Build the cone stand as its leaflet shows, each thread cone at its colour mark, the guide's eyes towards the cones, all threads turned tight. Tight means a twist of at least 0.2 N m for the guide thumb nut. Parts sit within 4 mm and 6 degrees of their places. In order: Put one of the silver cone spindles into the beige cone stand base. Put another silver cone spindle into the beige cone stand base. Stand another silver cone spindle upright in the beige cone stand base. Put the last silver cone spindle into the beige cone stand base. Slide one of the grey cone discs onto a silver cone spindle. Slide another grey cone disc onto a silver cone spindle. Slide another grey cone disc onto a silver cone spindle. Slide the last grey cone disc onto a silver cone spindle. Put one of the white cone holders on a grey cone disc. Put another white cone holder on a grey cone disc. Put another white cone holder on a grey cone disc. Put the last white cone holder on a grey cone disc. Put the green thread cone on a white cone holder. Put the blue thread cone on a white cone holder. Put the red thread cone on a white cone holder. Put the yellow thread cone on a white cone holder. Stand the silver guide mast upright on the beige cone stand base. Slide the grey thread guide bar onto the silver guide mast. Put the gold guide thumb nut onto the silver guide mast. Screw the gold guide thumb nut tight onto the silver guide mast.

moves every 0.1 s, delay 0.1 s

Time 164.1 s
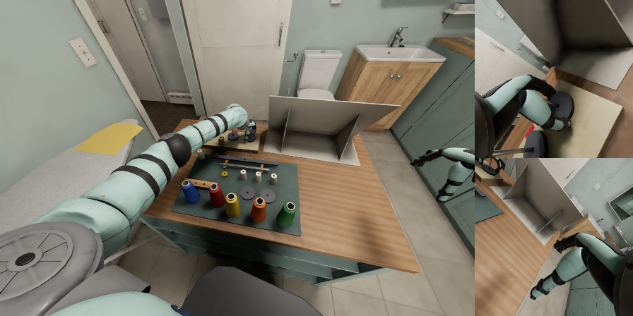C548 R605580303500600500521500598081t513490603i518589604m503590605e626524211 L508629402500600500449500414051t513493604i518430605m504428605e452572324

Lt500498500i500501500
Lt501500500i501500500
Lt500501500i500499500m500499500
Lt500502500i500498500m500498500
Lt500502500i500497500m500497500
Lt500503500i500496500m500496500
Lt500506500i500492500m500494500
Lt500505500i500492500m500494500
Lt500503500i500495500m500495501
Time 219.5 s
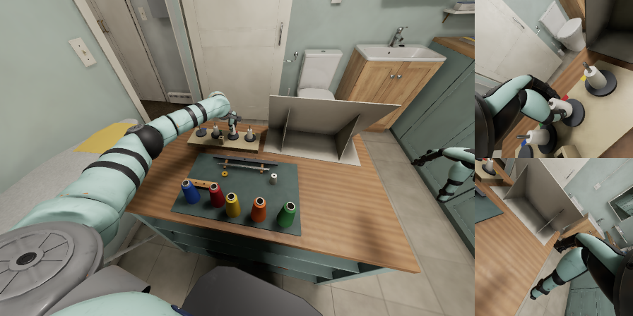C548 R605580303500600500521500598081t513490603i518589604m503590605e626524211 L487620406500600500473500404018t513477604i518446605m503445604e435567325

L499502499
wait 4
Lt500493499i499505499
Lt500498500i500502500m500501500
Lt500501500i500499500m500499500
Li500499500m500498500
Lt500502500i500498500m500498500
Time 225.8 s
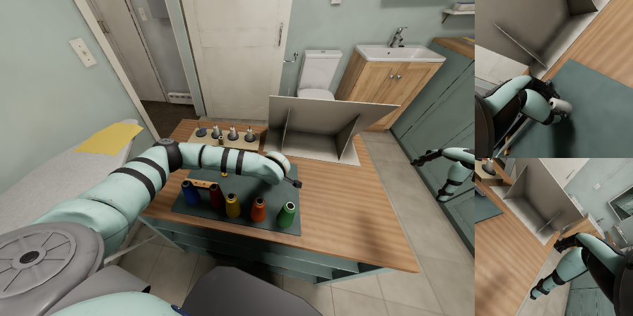C548 R605580303500600500521500598081t513490603i518589604m503590605e626524211 L528628340500600500473500404023t513478604i518443606m503442605e447576323

Lt500499500i500502500m500501500
Lt500494498i500504498m500501499
hold
Lt500496499i500503499
Lt501496500i499504500m500502500
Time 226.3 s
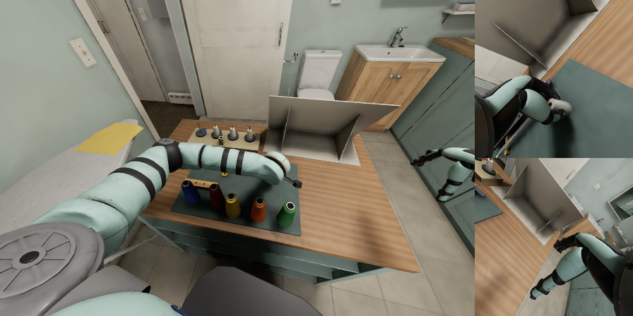C548 R605580303500600500521500598081t513490603i518589604m503590605e626524211 L528628340500600500473500404018t513476604i518445605m503443605e446576323

Lt501494499
Li500505499
Lt501492498i500506498m501503499
L498496500
L496484501
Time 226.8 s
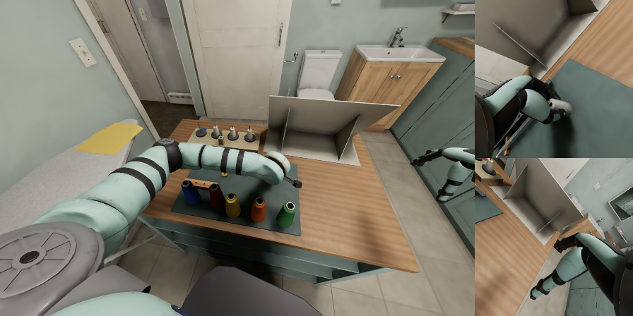C548 R605580303500600500521500598081t513490603i518589604m503590605e626524211 L527628340500600500473500404017t513475604i518447605m504444605e446575323

L493472504m500503499
L483471514500499500500t501492498
L471474525500497500500t501491498
L465480530500497500500t501490498i500506499
L462485532500497500500t501489497m500504499e469484500
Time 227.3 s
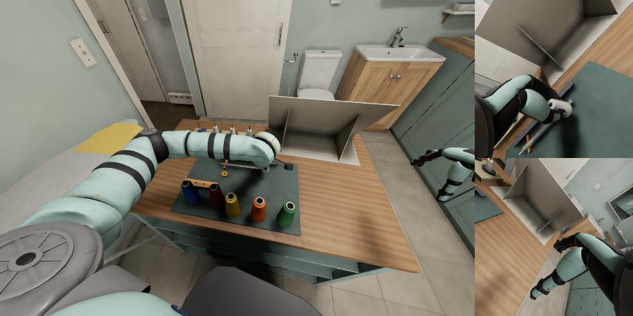C548 R605580303500600500521500598081t513490603i518589604m503590605e626524211 L516615350500600500476500403017t513475604i518446605m504444605e435567326

L462487533500497500500t501490497i499507498
L462487533500497500500
L462488533500496500500t501491498
L462488533500496501500
L462487533500496500500
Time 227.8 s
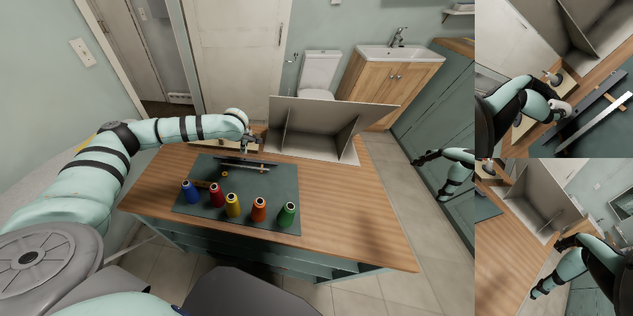C548 R605580303500600500521500598081t513490603i518589604m503590605e626524211 L495608369500600500482500402017t513476604i517447605m503445605e419560323

L462487533500496500500
L463487533501497500500i500505499m500503499
L463487532501497500500t501492498i500504499m500502499
L462487532501496500500t501493498
L462488532500496500500t501494498i500504499
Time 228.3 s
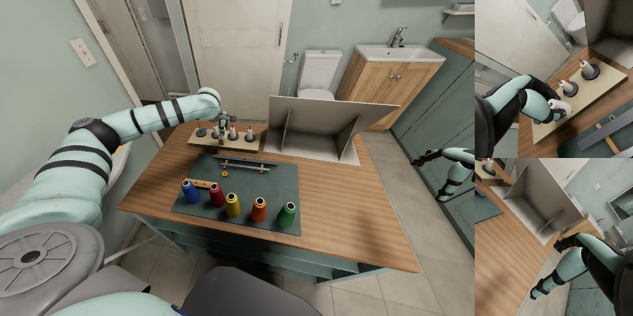C548 R605580303500600500521500598081t513490603i518589604m503590605e626524211 L475602388500600500489500401017t513475605i518447605m503444605e411556320

L462488533500497500500i500503499
L463487533501497501500t500492498i500504499
L463487532501496501500t501490497i500506498m500503499
L464488531501496500500
L467492530501497500500t501490497i499507498m500504499
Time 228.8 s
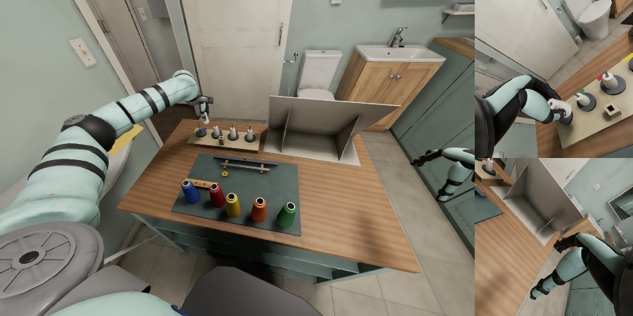C548 R605580303500600500521500598081t513490603i518589604m503590605e626524211 L454596407500600499496499400017t513475604i518447605m503444605e412553321

L471499526501497500500
L480509517
L490517508501499501500
L497515502
L499508499
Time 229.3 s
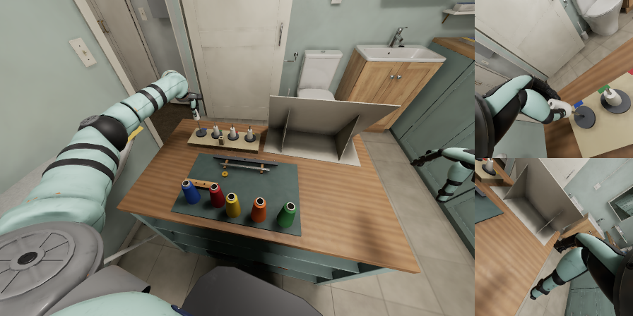C548 R605580303500600500521500598081t513490603i518589604m503590605e626524211 L444601415500600500499500400017t513475604i518447605m503445605e417557322

L500503498
hold
L501499499
hold
hold
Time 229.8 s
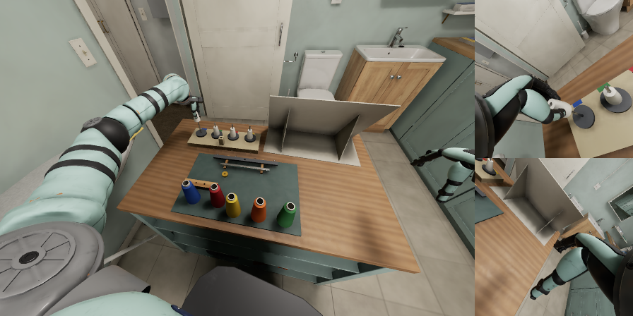C548 R605580303500600500521500598081t513490603i518589604m503590605e626524211 L444603415500600500499500400017t513475604i518447605m503445605e417557322

hold
L499498498
hold
L500500498
L501503498
L501506499
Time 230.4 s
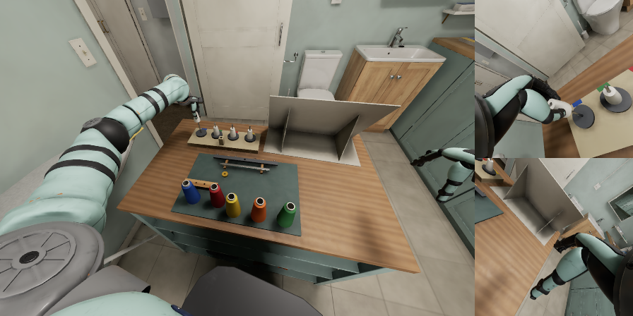C548 R605580303500600500521500598081t513490603i518589604m503590605e626524211 L444604415500600500499500400017t513475604i518447605m503445605e417558322

L500510499
L500519498
L500527498e507511501
L500529498e508512501
L500526499e510513501
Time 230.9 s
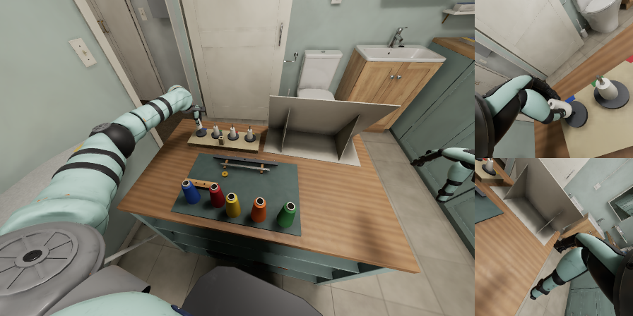C548 R605580303500600500521500598081t513490603i518589604m503590605e626524211 L444616415500600500499500400017t513475604i518447605m503445605e419563322

L500518498t500490497m501504498
L500508498
L500502499
hold
L500499498
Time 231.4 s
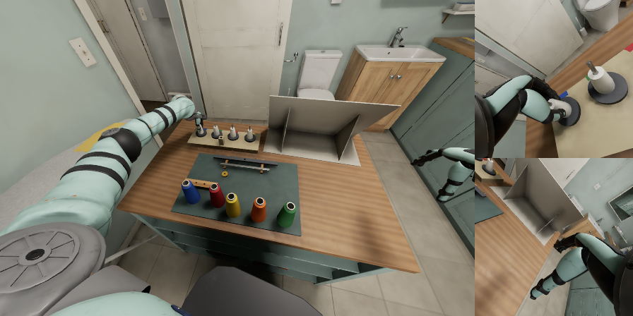C548 R605580303500600500521500598081t513490603i518589604m503590605e626524211 L445622415500600500499500400017t512475604i518447605m504445605e421565323

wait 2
Lt500492498i500505499m500503499
Lt500497500i500502500m500501500
Lt500501500i500499500m500499500
Lt500501500i500499500m500499500
Lt500502500i500498500m500498500
Lt500502500i500497500m500497500
Lt500506500i500493500m500494500
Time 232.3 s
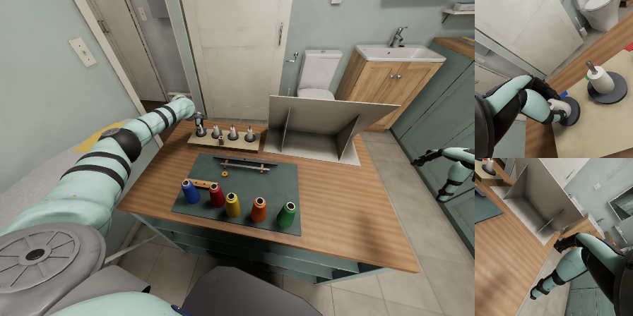C548 R605580303500600500521500598081t513490603i518589604m503590605e626524211 L445622415500600500499500400022t512478604i518444606m503442605e420565322

Lt500508500i500491500m500493500
Lm500495500
hold
hold
hold
hold
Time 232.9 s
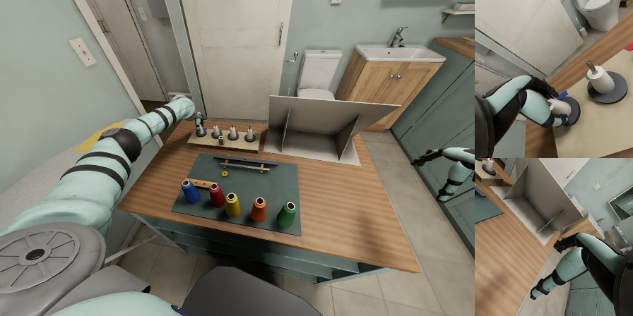C548 R605580303500600500521500598081t513490603i518589604m503590605e626524211 L445622415500600500499500400037t512486604i518435606m503435605e420565322

hold
L500495499
L500483499
L500470497t501503500i500498500m500498500
L503460492500501500500t501508500i500492500m500492500
L509457486500502500500
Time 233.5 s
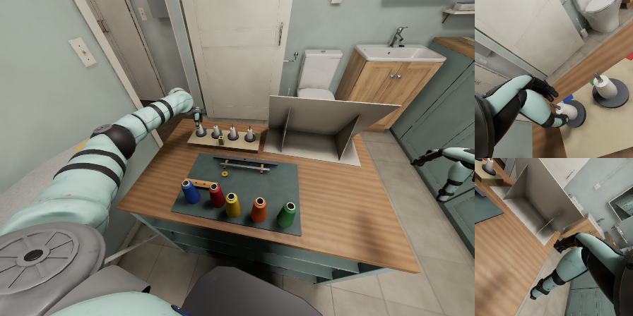C548 R605580303500600500521500598081t513490603i518589604m503590605e626524211 L445611414500600500498500400043t513489604i518432606m503433605e416560322

L519468474500503499500
L527483463499505499500
L530491458499506500500e483491492
L531495457499505500500e488491494
L532496457499505499500
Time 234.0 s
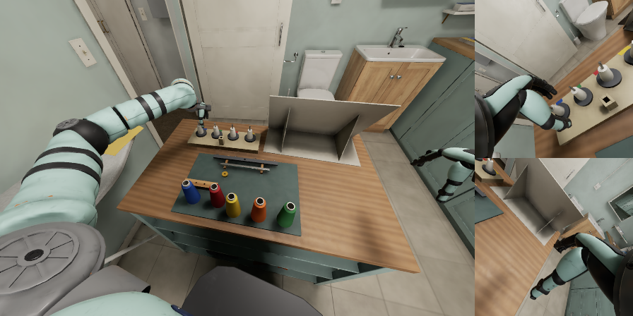C548 R605580303500600500521500598081t513490603i518589604m503590605e626524211 L460601396500600501490501401053t513493604i518427606m503427605e406554317

L532496457499506500500
L532495457499506500500
L532495457499506499500
L532496457498506499500
L531496457498506500500
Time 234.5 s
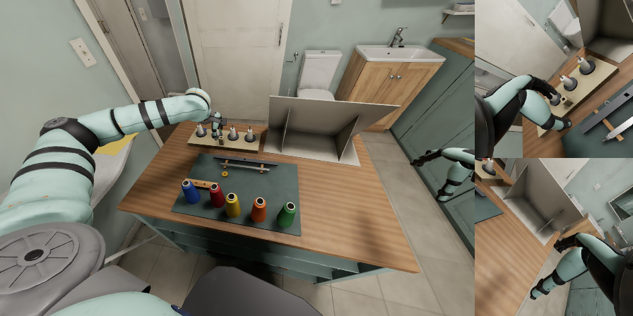C548 R605580303500600500521500598081t513490603i518589604m503590605e626524211 L477599373500600501479501402053t513493604i518427606m503427605e404552317

L531496458499505500500
L532496458499505500500
L532496457499506500500
L532495457499506500500
L531495458499506500500
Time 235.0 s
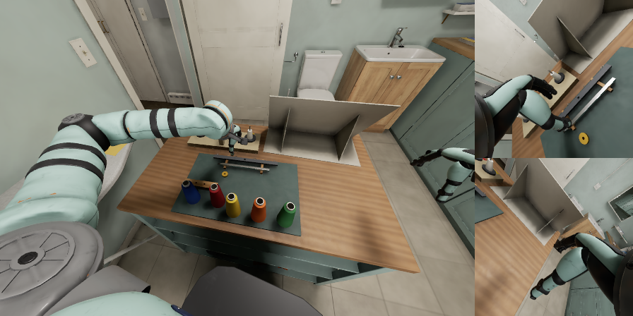C548 R605580303500600500521500598081t513490603i518589604m503590605e626524211 L495598349500600501469500405053t513493604i518427606m503427605e412553321

L531495458499506500500
L531495458500505500500
L531496458500505500500
L531495458499506500500
L531495458499506500500
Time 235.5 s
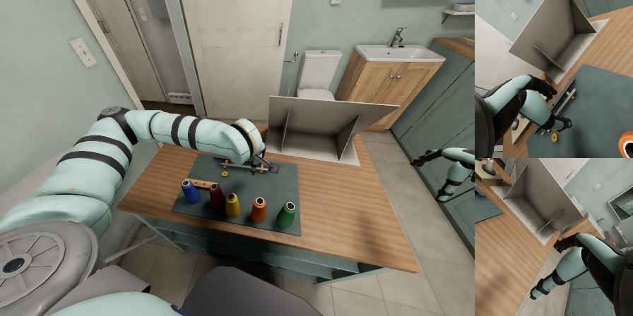C548 R605581303500600500521500598081t513490603i518589604m503590605e626524211 L513596326500600500459500409053t513493604i518427606m503427605e431552327

L530495458500506500500
L529495458500505500500
L528498460499505499500
L525503465499505499500
L517512475500503500500
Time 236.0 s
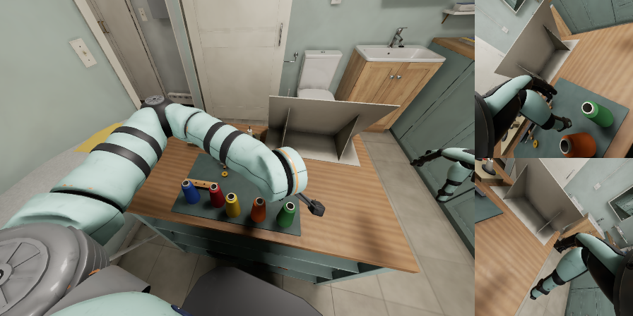C548 R605581303500600500521500598081t513490603i518589604m503590605e626524211 L529596305500600500450500413053t513493604i518427606m503427605e456549328

L509518486500502500500
L502515494
L499510498
hold
L499500499
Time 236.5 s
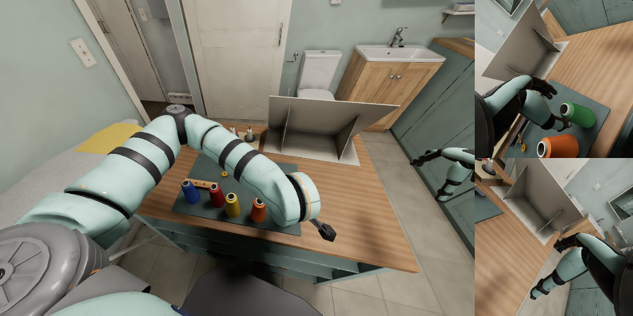C548 R605580303500600500521500598081t513490603i518589604m503590605e626524211 L532603301500600500449500414053t513493604i518427606m503427605e461554326

hold
hold
hold
L498499500
hold
hold
